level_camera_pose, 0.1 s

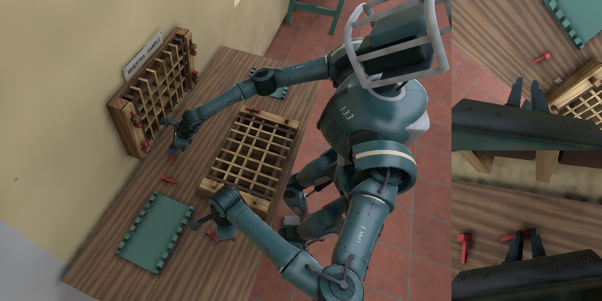R -210 1014 737, -47 88 -1, -3 0 100, 15. L 6 867 326, 0 100 0, -13 0 99, 18. Base. Camera 1039, 1 81 59, 100 -1 0
R448754434453588499497500600015 L502717332500600500487500599018 B500500500

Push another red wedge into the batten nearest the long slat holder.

R448750434453588499497500600000
